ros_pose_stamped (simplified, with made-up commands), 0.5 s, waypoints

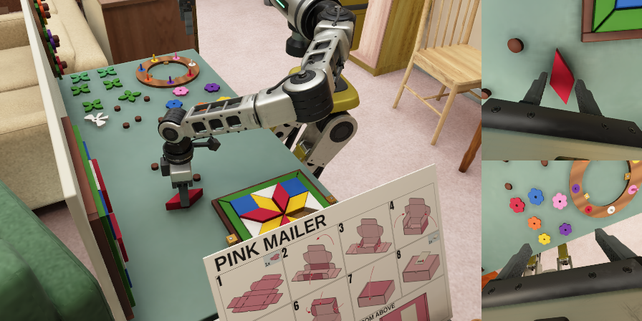R 360 -180 251, 0 0 -100, 0 -100 0, 110. L 471 358 34, 0 0 -100, 9 100 0, 49. Base. Camera 516 1053 731, -20 -73 -65, -96 26 0
right_pose: {position: {x: 0.3595, y: -0.1799, z: 0.2510}, orientation: {x: -1.000, y: 0.000, z: 0.000, w: 0.000}}
right_gripper: {position: 0.1100}
left_pose: {position: {x: 0.4706, y: 0.3579, z: 0.0342}, orientation: {x: 0.047, y: 0.999, z: 0.000, w: 0.000}}
left_gripper: {position: 0.0491}
base: {forward: 0.0000, left: 0.0000, turn_left: 0.000}

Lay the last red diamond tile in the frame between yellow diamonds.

left_pose: {position: {x: 0.4708, y: 0.3587, z: 0.0336}, orientation: {x: 0.046, y: 0.999, z: 0.001, w: 0.000}}
left_gripper: {position: 0.0000}
